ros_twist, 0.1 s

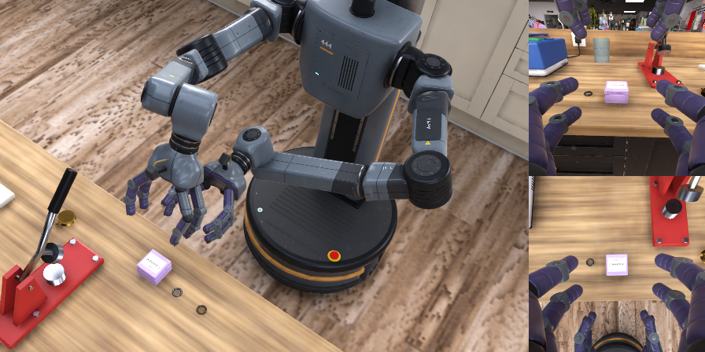R 846 -18 167, 47 0 -88, 0 -100 0, 100, tips 22 -60 176, 22 59 176, -22 60 176, -22 -60 176. L 754 -18 69, 100 1 -10, 1 -100 0, 101, tips 22 60 176, 22 -60 176, -22 -60 176, -22 60 176. Camera 1362 529 1228, -55 -32 -77, -58 81 7

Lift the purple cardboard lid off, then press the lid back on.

finished: true
